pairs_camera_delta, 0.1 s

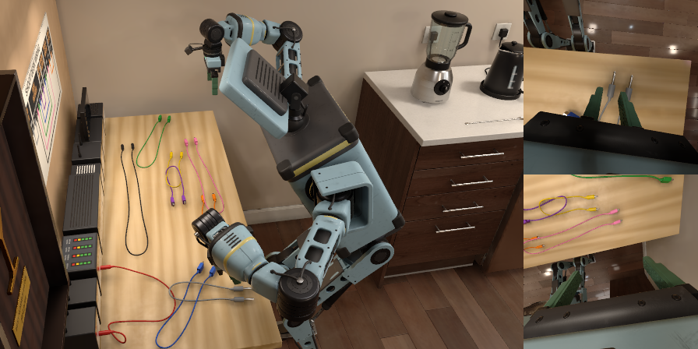R -186 -339 1959, -5 80 59, -22 -59 78, 110. L -73 289 1493, 32 74 59, 6 60 -80, 29. Base. Camera 1184, 5 -80 -59

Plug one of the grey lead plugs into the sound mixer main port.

R: position x=+0 y=+0 z=+0 | L: position x=+2 y=+4 z=+2 rotation rx=-0.1 ry=+0.7 rz=+0.4
